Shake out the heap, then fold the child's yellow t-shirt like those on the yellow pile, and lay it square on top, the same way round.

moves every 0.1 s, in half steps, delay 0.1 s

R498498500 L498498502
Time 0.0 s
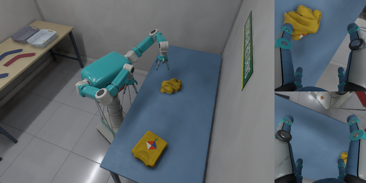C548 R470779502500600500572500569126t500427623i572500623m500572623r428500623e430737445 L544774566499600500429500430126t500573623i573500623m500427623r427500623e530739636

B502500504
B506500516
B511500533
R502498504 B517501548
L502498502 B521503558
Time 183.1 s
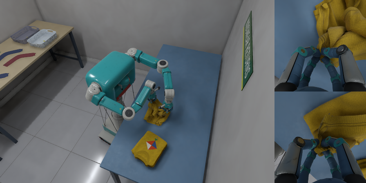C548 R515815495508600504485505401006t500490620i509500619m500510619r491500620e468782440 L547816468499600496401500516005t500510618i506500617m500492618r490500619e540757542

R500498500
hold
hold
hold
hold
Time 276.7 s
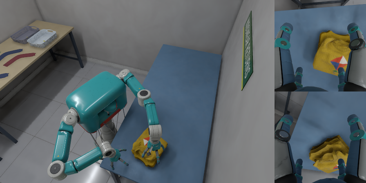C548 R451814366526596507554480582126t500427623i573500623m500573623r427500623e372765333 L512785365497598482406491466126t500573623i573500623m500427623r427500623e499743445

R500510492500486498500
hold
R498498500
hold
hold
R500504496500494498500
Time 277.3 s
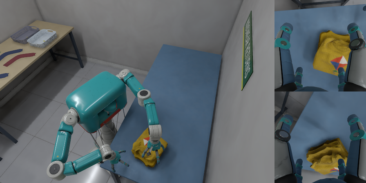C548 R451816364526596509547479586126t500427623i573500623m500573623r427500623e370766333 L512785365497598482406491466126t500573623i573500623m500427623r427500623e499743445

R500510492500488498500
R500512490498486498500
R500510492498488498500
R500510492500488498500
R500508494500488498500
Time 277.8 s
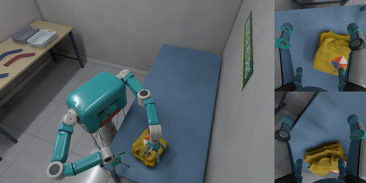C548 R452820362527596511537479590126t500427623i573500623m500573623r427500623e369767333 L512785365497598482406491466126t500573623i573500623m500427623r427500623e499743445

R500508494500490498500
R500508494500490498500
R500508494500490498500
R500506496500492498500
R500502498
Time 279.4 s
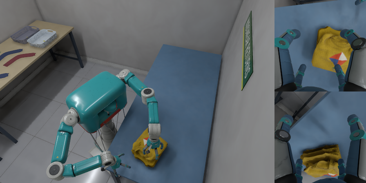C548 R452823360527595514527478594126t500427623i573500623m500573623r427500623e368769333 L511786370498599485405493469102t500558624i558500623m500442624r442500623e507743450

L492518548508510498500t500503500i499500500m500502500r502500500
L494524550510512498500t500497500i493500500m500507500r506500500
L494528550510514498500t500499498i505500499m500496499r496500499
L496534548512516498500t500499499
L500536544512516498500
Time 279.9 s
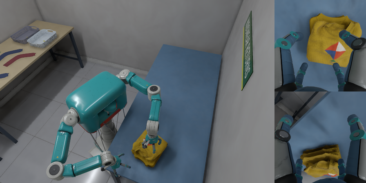C548 R452823360527595514527478594126t500427623i573500623m500573623r427500623e368769333 L509793382499600493402497480094t500556624i551500623m500448624r448500624e517745458

L502538538510514498500
L504538532506508498500i501500500
L506540526
L506538520
L504536518
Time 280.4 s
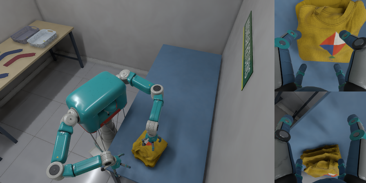C548 R452823360527595514527479594126t500427623i573500623m500573623r427500623e368769333 L510804392500600500401500489099t500556623i556500623m500444623r444500623e523751464

L502530514
L502526510
L504520506
L502516504
L500508504
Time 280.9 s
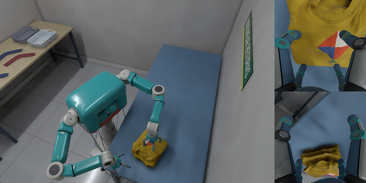C548 R452823360527595514527479594126t500427623i573500623m500573623r427500623e368769333 L512813395500600500401500489099t500556623i556500623m500444623r444500623e525755466

L500500502
hold
hold
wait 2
L498498502
L498504502
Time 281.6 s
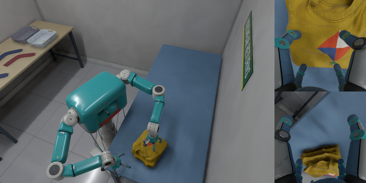C548 R452823360527595514527479594126t500427623i573500623m500573623r427500623e368769333 L512814395500600500401500489099t500556623i556500623m500444623r444500623e526756467

L498508502
L498508500
L500508500
L500510502
L498510502
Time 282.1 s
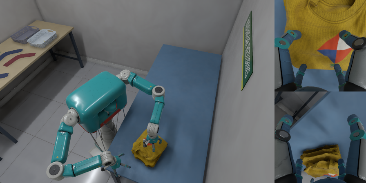C548 R452823360527595514527479594126t500427623i573500623m500573623r427500623e368769333 L512817395500600500401500489099t500556623i556500623m500444623r444500623e526757466

L498508502500502500500
L498508502
L498508502
L498508500
L498508500
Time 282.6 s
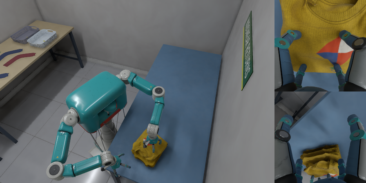C548 R452823360527595514527479594126t500427623i573500623m500573623r427500623e368769333 L512820395500600500401500490099t500556623i556500623m500444623r444500623e526759466

L498510502
L500510502
L500508502
L498508500
L498508500
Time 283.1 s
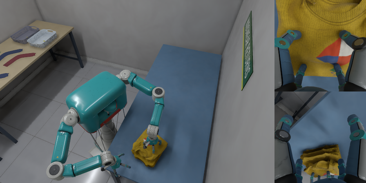C548 R452823360527595514527479594126t500427623i573500623m500573623r427500623e368769333 L512823395500600500401500490099t500556623i556500623m500444623r444500623e525761466

L500508502
L500508502
L498506502
Lr499500500
hold
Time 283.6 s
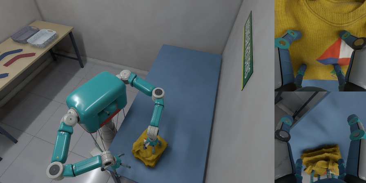C548 R452823360527595514527479594126t500427623i573500623m500573623r427500623e368769333 L512826395500600500401500490099t500556623i556500623m500444623r444500623e525762466

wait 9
Lr499500500
hold
hold
hold
hold
L498498498t500502500i502500500m500498500r498500500
Lt500505500i504500500m500496500r495500500
L498498496t500506500i505500500m500496500r494500500
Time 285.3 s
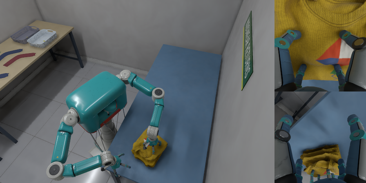C548 R452823360527595514527479594126t500427623i573500623m500573623r427500623e368769333 L512826395500600500401500490102t500558623i557500623m500443623r442500623e525762466

L496498496t500505500m500497500r495500500
Lt500506499i504500500m500496500r494500499
L496498498t500505499
L498498496t500506499i504500500m500495500r493500499
L498498496
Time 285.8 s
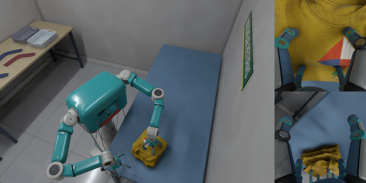C548 R452823360527595514527479594126t500427623i573500623m500573623r427500623e368769333 L511826394500600500401500490114t500565623i562500623m500438623r436500623e524762465

L496496498t500505499i504500500m500494500r493500500
L496496498t500504500i504500500m500495500
L496498498t500505499i505500500m500493499r495500499
L498498498t500500501i503500500m500497500
Lt500498501m500499500r498500500
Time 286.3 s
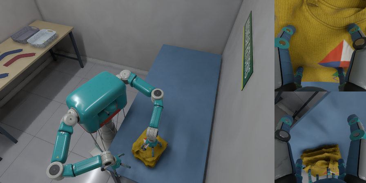C548 R452823360527595514527479594126t500427623i573500623m500573623r427500623e368769333 L511826393500600500401500490126t500572622i569500623m500430623r428500622e523762464

Lm500501500r499500500
L498498500t500498501r501500501
Lr502500501
Lr503500500
Lr503500500
hold
Lr502500500
Lr502500501
hold
hold
Lr502500501
hold
hold
hold
hold
Lr501500500
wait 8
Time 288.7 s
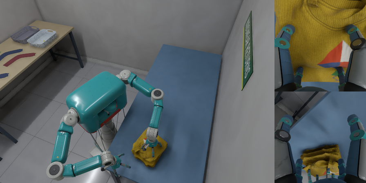C548 R452823360527595514527479594126t500427623i573500623m500573623r427500623e368769333 L511826393500600500401500490126t500570623i569500623m500430623r431500623e523762464

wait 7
Lr500500499
Lr500500499
Lr499500500
Lr500500501
hold
hold
L500488502
L498478502r501500500
L498466502
L498460502t500503500i503500500m500497500r497500500
L498450500
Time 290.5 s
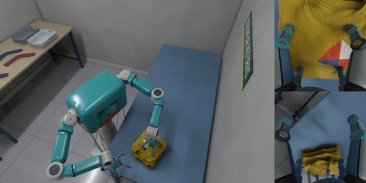C548 R452823360527595514527479594126t500427623i573500623m500573623r427500623e368769333 L511822393500600500401500490126t500569623i569500623m500430623r431500623e524760464

L498440500
L498430500
L496424498
L494422496
L490424494
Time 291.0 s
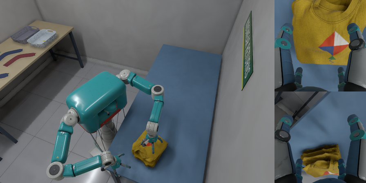C548 R452823360527595514527479594126t500427623i573500623m500573623r427500623e368769333 L510804392500600500401500490126t500573623i573500623m500427623r427500623e523749464

L490428492
L490436490
L490448492
L492458494
L494466494
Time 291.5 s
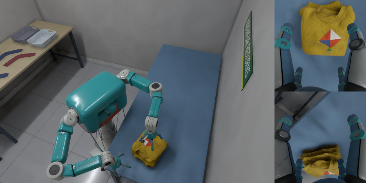C548 R452823360527595514527479594126t500427623i573500623m500573623r427500623e368769333 L508787390500600500401500490126t500573623i573500623m500427623r427500623e519741461

L494472494
hold
L498494502
hold
hold
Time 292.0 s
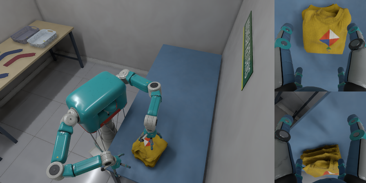C548 R452823360527595514527479594126t500427623i573500623m500573623r427500623e368769333 L507783389500600500401500490126t500573623i573500623m500427623r427500623e518740460

L502502502t500496500i495500500m500505500r504500500
L506508502t500488500i488500500m500513500r512500500
L508512502t500489500i488500500m500512500
L508512502t500491500i489500500m500511500r510500500
L508512502t500494500i489500500m500512500r510500500
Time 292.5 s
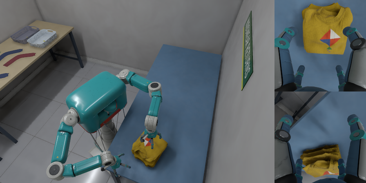C548 R452823360527595514527479594126t500427623i573500623m500573623r427500623e368769333 L509785389500600500401500490111t500562624i562500623m500438623r438500624e518741460

L508514502t500495500i489500500m500512500r511500500
L510516502t500495500i489500500m500512500r510500500
L510518504t500494500i489500500m500512500r510500500
L510520504t500492500i488500500m500512500r511500500
L510522504t500491500i488500500m500512500r511500500
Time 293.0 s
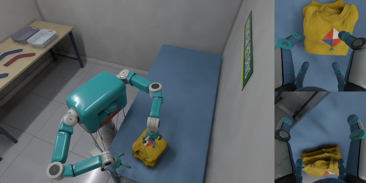C548 R452823360527595514527479594126t500427623i573500623m500573623r427500623e368769333 L512790389500600500401500490085t500553624i546500623m500455623r452500624e520743461

L512524504t500491500i488500500m500511500r512500500
L512524504500498500500t500492500i494500500m500505500r511500500
L512526504t500489500i495500500m500504500r506500500
L512526504t500491499i498500499m500501499r502500499
L512526504t500491498i485500496m500514496r514500496
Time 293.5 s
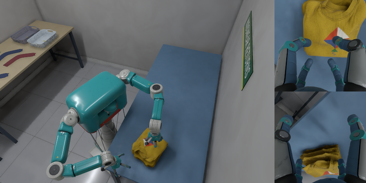C548 R452823360527595514527479594126t500427623i573500623m500573623r427500623e368769333 L515798390500600500401500489056t500537624i532500623m500468623r468500624e522748462

L512528504t500496500i499500500m500501500r502500500
L512528504t500493499i491500498m500509498r510500498
L510526504t500499500i505500501m500495501r495500501
L508524506i505500501
L508522506
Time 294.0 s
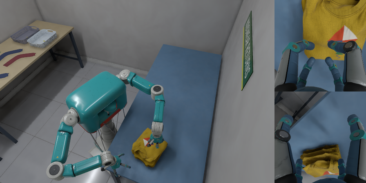C548 R452823360527595514527479594126t500427623i573500623m500573623r427500623e368769333 L519806391500600500401500489042t500529623i526500622m500474622r474500622e523752464

L508522504m500497501
L506520504
L504518504
L504516504
L504514504
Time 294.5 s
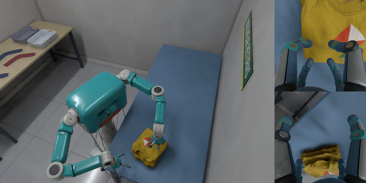C548 R452823360527595514527479594126t500427623i573500623m500573623r427500623e368769333 L521812392500600500401500489048t500530623i530500623m500469623r470500623e524755464

L504514504
L502512502
L502510502
L500504502
hold
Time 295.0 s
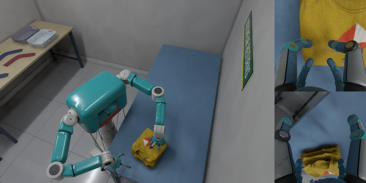C548 R452823360527595514527479594126t500427623i573500623m500573623r427500623e368769333 L522816392500600500401500489048t500530623i530500623m500469623r470500623e524757465

hold
hold
L498502502
L500506502
L500512502
L498516500
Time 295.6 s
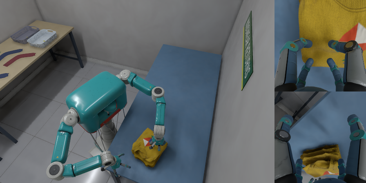C548 R452823360527595514527479594126t500427623i573500623m500573623r427500623e368769333 L522818393500600500401500489048t500530623i530500623m500469623r470500623e524759465

L498520500
L498524500500502500500
L498522502
L498518502
L500514502
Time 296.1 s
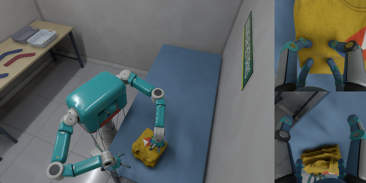C548 R452823360527595514527479594126t500427623i573500623m500573623r427500623e368769333 L522824392500600500401500490048t500530623i530500623m500469623r470500623e524761464

L500510500
Lt500500501
hold
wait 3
L498494502
L498488502
